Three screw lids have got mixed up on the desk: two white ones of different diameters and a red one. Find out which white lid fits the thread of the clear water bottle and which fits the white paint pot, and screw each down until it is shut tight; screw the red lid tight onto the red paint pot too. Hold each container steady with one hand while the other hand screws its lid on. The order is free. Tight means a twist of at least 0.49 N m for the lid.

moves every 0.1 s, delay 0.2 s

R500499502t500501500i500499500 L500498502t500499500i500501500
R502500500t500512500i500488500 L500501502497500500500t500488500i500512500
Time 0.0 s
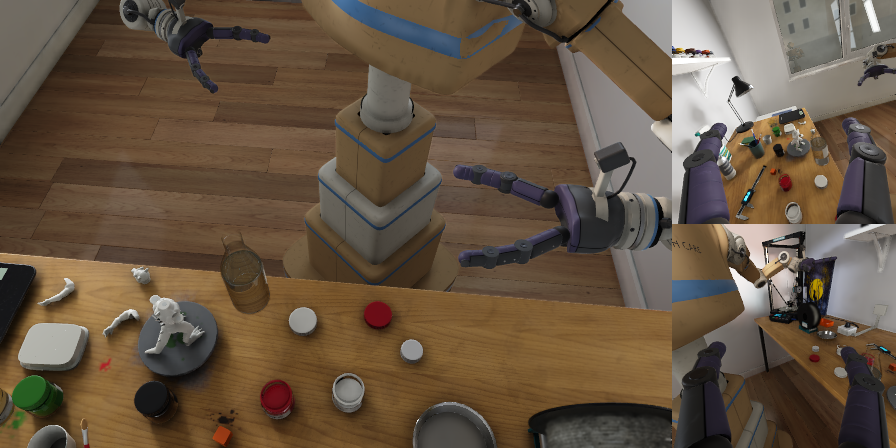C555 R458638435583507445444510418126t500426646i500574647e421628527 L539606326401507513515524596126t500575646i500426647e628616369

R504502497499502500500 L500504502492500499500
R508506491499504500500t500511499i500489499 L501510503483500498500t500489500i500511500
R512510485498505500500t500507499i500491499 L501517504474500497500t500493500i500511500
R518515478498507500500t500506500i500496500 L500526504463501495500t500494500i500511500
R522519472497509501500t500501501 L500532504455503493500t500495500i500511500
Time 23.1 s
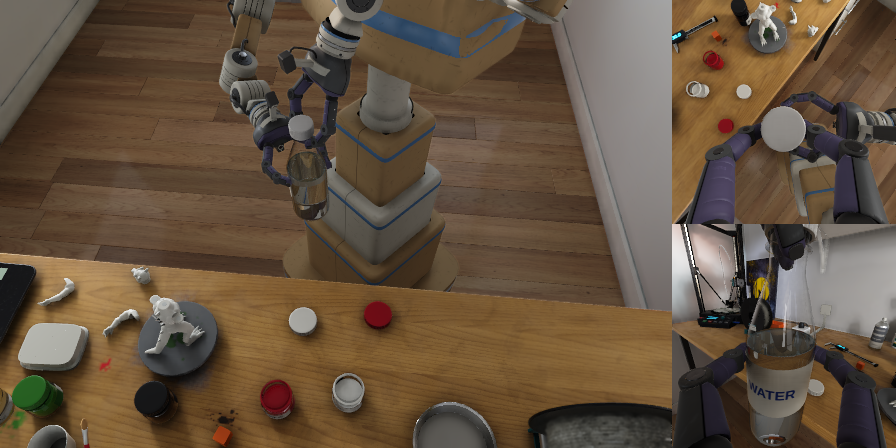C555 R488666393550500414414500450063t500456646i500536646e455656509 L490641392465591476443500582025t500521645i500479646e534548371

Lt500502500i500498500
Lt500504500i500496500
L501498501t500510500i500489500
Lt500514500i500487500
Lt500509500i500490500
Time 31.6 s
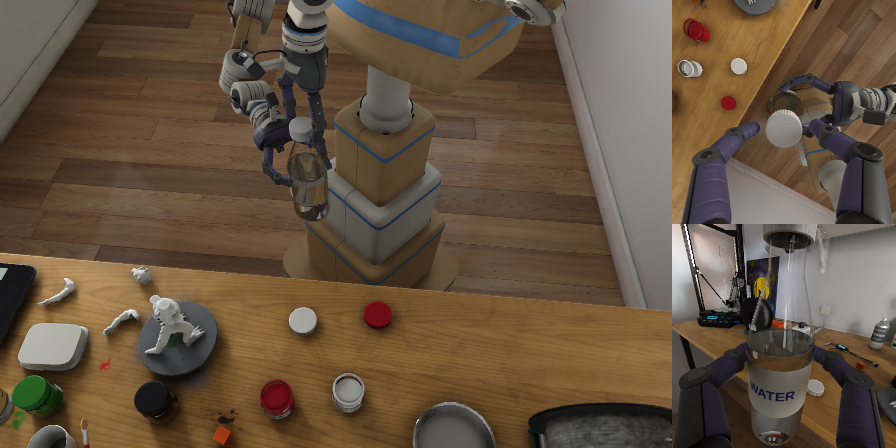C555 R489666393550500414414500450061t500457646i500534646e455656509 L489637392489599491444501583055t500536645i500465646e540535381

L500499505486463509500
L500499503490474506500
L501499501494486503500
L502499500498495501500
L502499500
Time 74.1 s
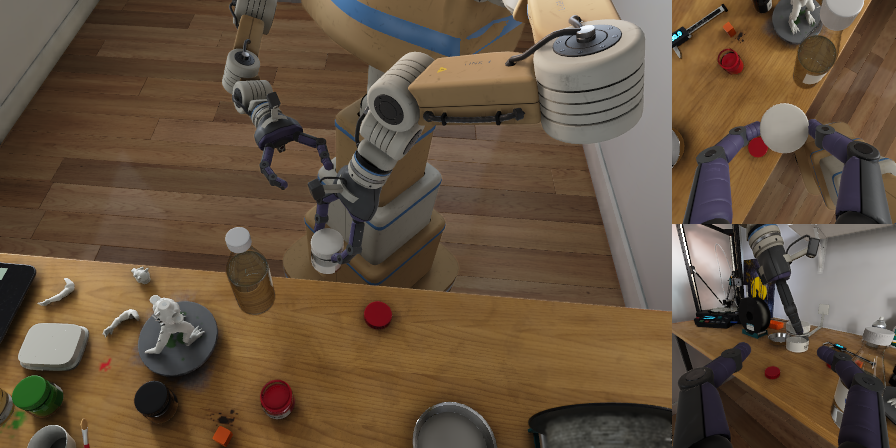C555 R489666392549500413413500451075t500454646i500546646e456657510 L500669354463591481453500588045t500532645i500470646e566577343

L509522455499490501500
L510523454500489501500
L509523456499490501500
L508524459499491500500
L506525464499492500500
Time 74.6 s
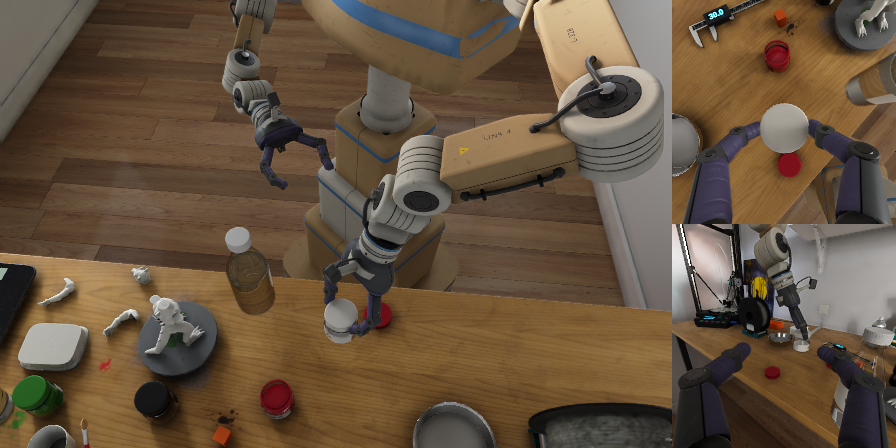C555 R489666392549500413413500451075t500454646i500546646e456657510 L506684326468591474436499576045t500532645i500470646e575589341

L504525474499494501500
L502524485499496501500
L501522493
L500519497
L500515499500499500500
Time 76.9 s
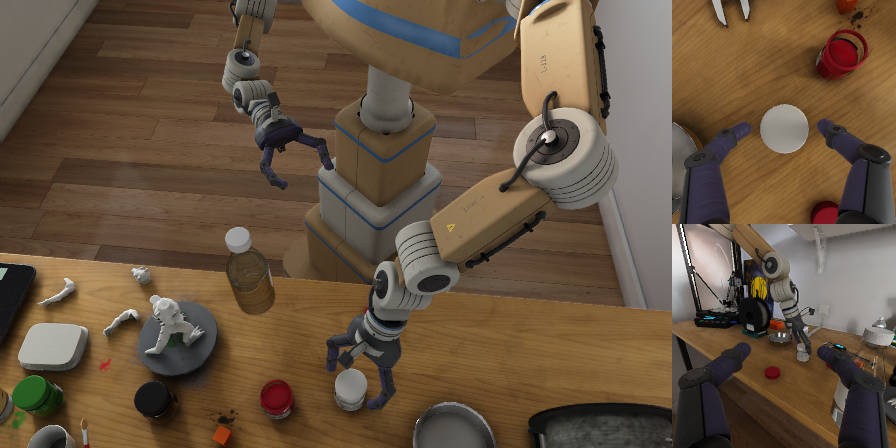C555 R489666392549500413413500451075t500454646i500546646e456657510 L509704309471591469427500568074t500546646i500455646e569601342

L501487505
L504488513499499501500
L509489522498499502500
L513494533498498502500
L516501541498497502500
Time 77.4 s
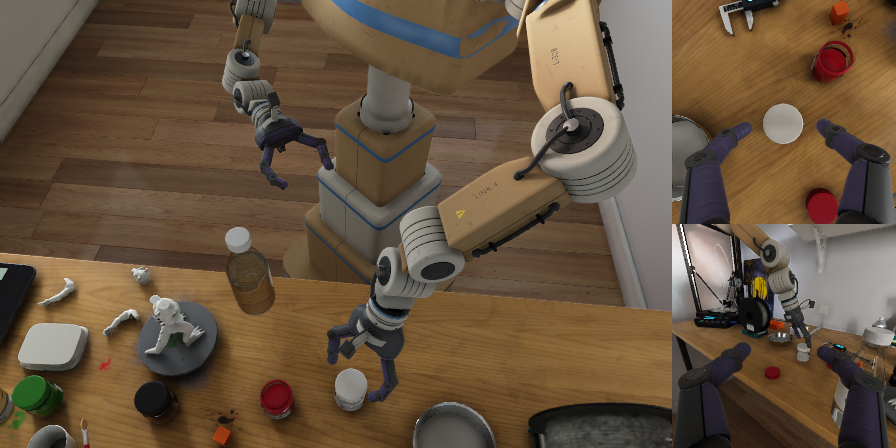C555 R489666392549500413413500451075t500454646i500546646e456657510 L511696313471590468426500567073t500545646i500455646e575596341

L517507546497497502500
L518511547497497502500e511516502
L518512546497497503500
L517512543497497503500
L514511536498498502500
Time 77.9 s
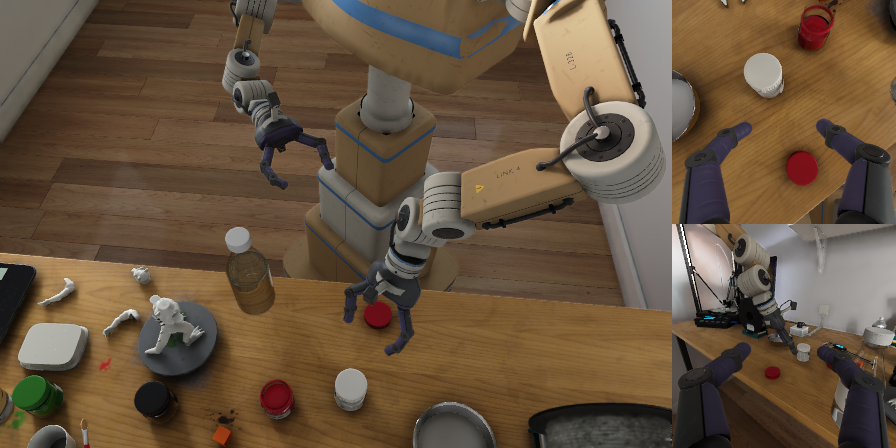C555 R489666393549500413413500451075t500454646i500546646e456657510 L518698332469588463423500564073t500545646i500455646e581600342

L511509530498498501500
L508506521
L505503513
L502500507500500501500e504505502
hold
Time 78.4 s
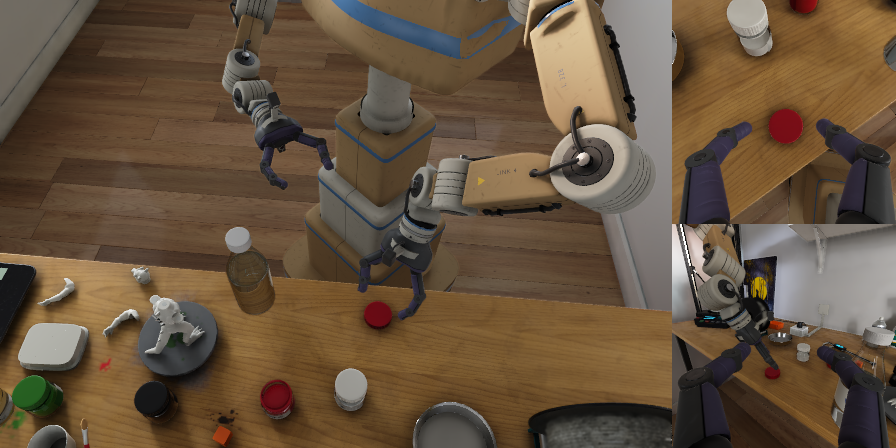C555 R489666393549500413413500451075t500454646i500546646e456657510 L525704349468585458421500561073t500545646i500455646e582608344

hold
hold
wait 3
R499498502 L499499501
hold
hold
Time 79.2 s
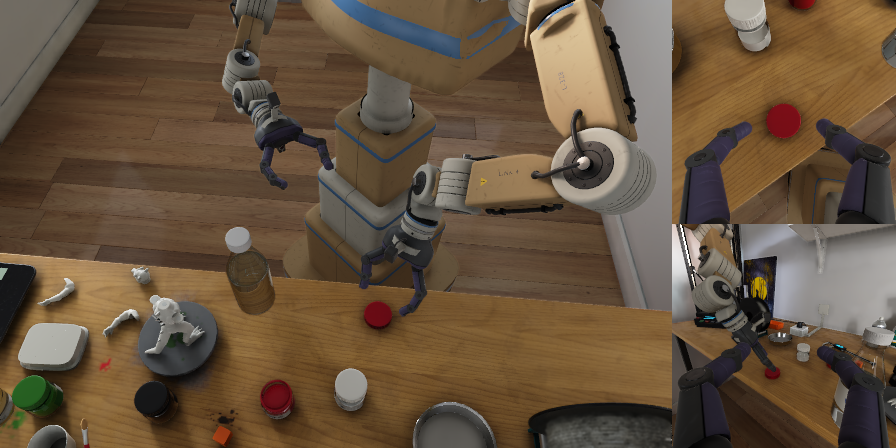C555 R489666393549500413413500451075t500454646i500546646e456657510 L525704350468585458421500561073t500545646i500455646e583609344

hold
L499503499t500497500i500504500
L497508497499501500500t500492500i500512500
L497514496t500497500i500505500
L497518497t500500501i500499500
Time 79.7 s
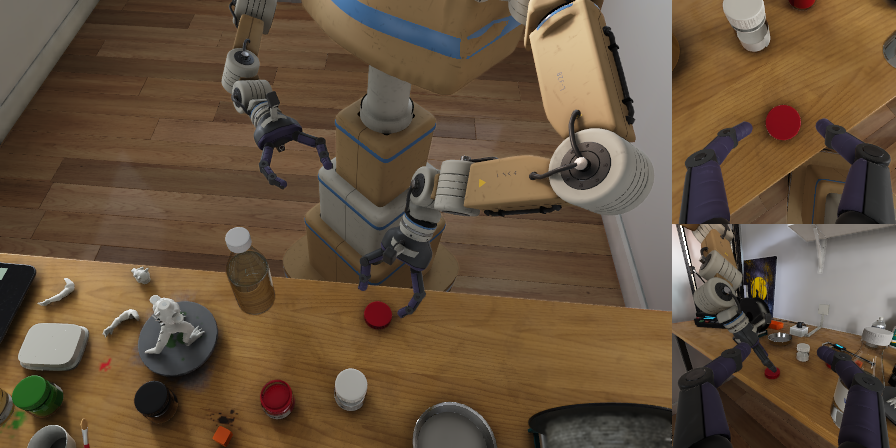C555 R488666393549500413413500451075t500454646i500546646e456657510 L525706349468585458421500561070t500543646i500457646e582609344

L499517499i500496500
L499511501t500502500
R500499502 L501505501
hold
hold
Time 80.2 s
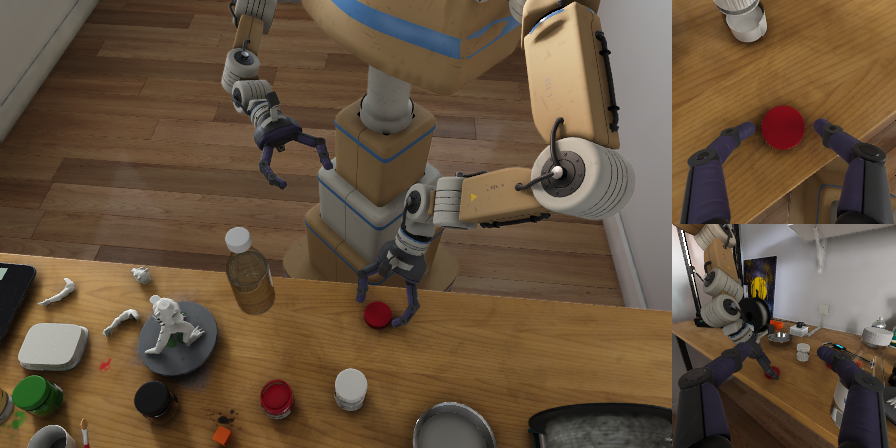C555 R488666393549500413413500451075t500454646i500546646e456657510 L524714348467585458421500561066t500542646i500459646e579614345

L500498502t500495500i500505500
hold
Lt500495500i500505500
Lt500495500i500505500
Lt500495500i500505500
Lt500495500i500505500
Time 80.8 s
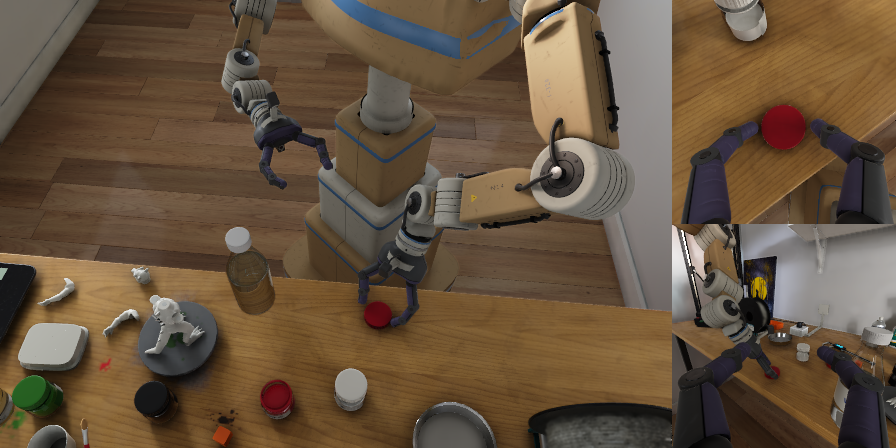C555 R488666393549500413413500451075t500454646i500546646e456657510 L524714348467585458421500561058t500538646i500463646e579614345

Lt500495500i500505500
Lt500495500i500505500
Lt500495500i500505500
Lt500495500i500505500
Lt500495500i500505500
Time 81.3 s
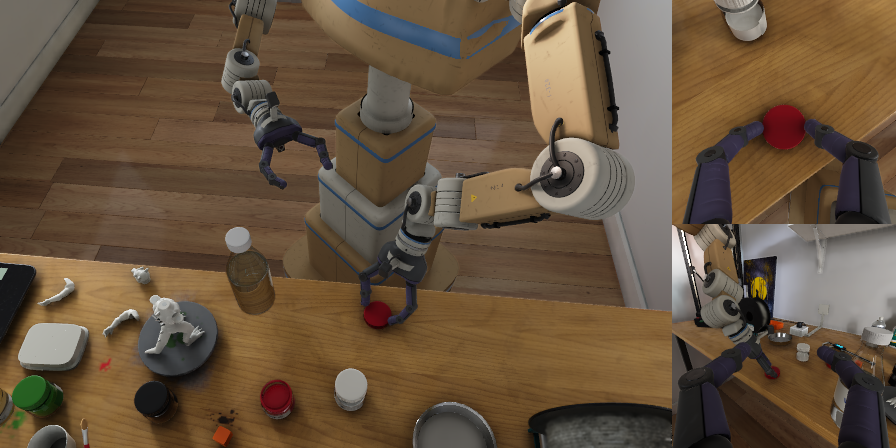C555 R488666393549500413413500451075t500454646i500546646e456657510 L524714348467585458421500561043t500530646i500470646e579614345

L500499501t500495500i500505500
Lt500495500i500505500
Lt500499500i500501500
Lt500494498i500510497
Lt500488496i500518494
Lt500484494i500524491
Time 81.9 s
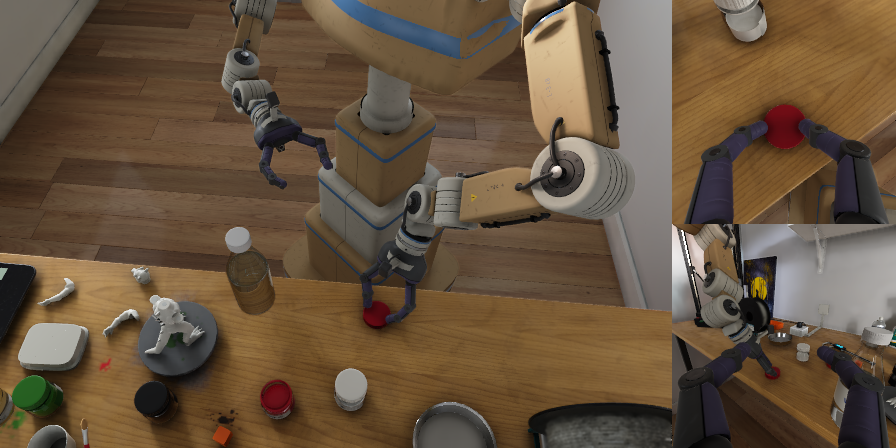C555 R488666393549500413413500451075t500454646i500546646e456657510 L524714348467585458421500561035t500525646i500474647e579614345

hold
L500498501
L500494501
L499488501t500486495i500520493
L497477499t500491497i500513496
L493468495t500493498i500511497
L484462487500501499500t500492498i500512497
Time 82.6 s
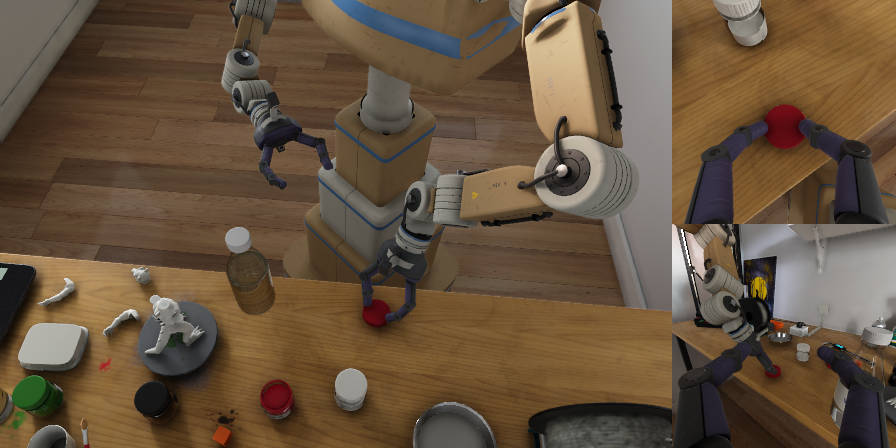C555 R488666393549500413413500451075t500454646i500546646e456657510 L523709348467585458421500561035t500525646i500474647e581611345

L475463479500502499500t500490497i500515496
L466470471500502499500t500489497i500517495
L460481468500503500500t500490497i500515496
L458491466500503500500t500493498i500511497e472493500
L459496467499503500500t500492498i500512497e469494501
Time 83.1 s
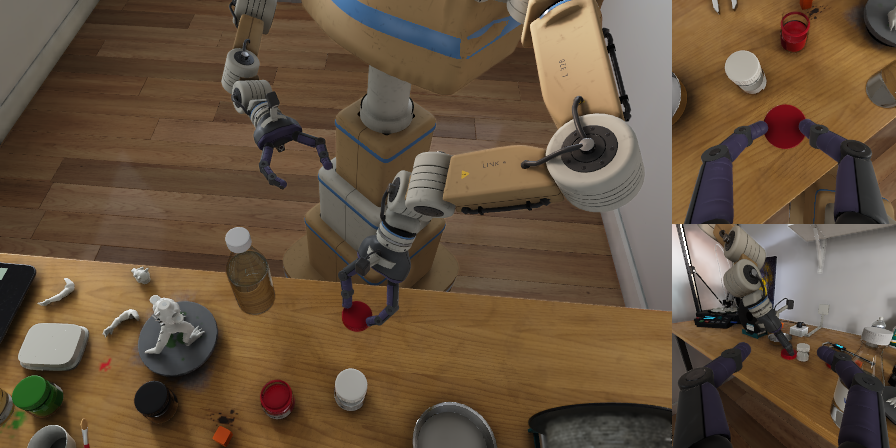C555 R488666393549500413413500451075t500454646i500546646e456657510 L509694335466585459423500564035t500525646i500474647e576603342

L465498471499503500500t500490497i500515495e472499503
L471499477t500489497i500517495
L480499484500502500500t500487496i500519494
L488499491t500486495i500521492
L494498497t500487496i500519494
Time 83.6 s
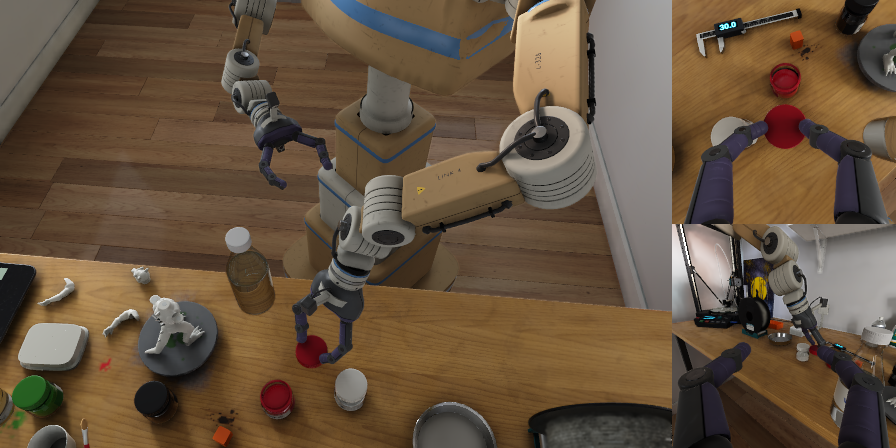C555 R488666393549500413413500451075t500454646i500546646e456657510 L492694321465585461426500567035t500525646i500474647e564602343

Lt500492498i500512497
Lt500493498i500511497
hold
hold
hold
